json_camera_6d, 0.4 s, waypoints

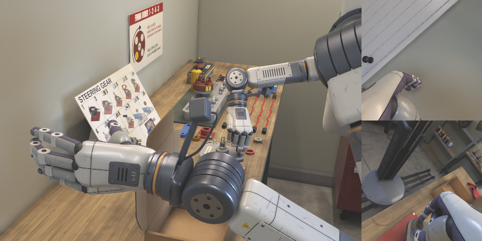R 188 95 1358, -10 90 42, 14 43 -89, 4, tips 15 33 124, 15 61 125, 7 44 71, -10 40 63, -21 39 57. L -152 16 632, -58 -36 73, 81 -13 57, 96, tips 15 12 123, 21 -106 124, 4 -106 125, -13 -107 122, -28 -104 102. Base. Camera 725, 2 -92 -39
{"right": {"position": [0.188, 0.095, 1.358], "rotation": [0.985, 0.028, 0.169, 0.141, 0.427, -0.893], "gripper": 0.004, "thumb": [0.015, 0.033, 0.124], "index": [0.015, 0.061, 0.125], "middle": [0.007, 0.044, 0.071], "ring": [-0.010, 0.040, 0.063], "little": [-0.021, 0.039, 0.057]}, "left": {"position": [-0.152, 0.016, 0.632], "rotation": [0.113, -0.924, -0.365, 0.809, -0.128, 0.574], "gripper": 0.096, "thumb": [0.015, 0.012, 0.123], "index": [0.021, -0.106, 0.124], "middle": [0.004, -0.106, 0.125], "ring": [-0.013, -0.107, 0.122], "little": [-0.028, -0.104, 0.102]}, "base": [0.000, 0.000, 0.000]}

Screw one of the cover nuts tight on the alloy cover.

{"right": {"position": [0.188, 0.095, 1.359], "rotation": [0.737, 0.347, -0.580, -0.668, 0.250, -0.701], "gripper": 0.000, "thumb": [0.018, 0.055, 0.115], "index": [0.019, 0.039, 0.116], "middle": [0.007, 0.044, 0.067], "ring": [-0.010, 0.040, 0.059], "little": [-0.021, 0.040, 0.054]}, "left": {"position": [-0.151, 0.016, 0.632], "rotation": [0.114, -0.924, -0.365, 0.808, -0.127, 0.575], "gripper": 0.096, "thumb": [0.015, 0.012, 0.123], "index": [0.021, -0.106, 0.124], "middle": [0.004, -0.106, 0.125], "ring": [-0.013, -0.107, 0.122], "little": [-0.028, -0.104, 0.102]}, "base": [0.000, 0.000, 0.000]}
